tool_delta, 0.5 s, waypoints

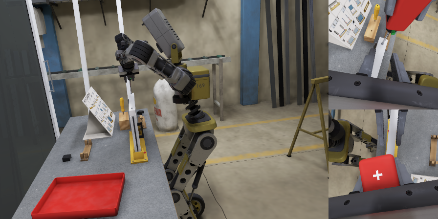R -235 257 1660, 21 84 -50, -91 -1 -41, 42. L -230 309 1587, -12 69 71, 97 -7 24, 32. Base. Camera 1436, -2 31 95, 100 8 0

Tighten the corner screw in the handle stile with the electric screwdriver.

R500500500504500494490 L500499500500500500500 B500500500
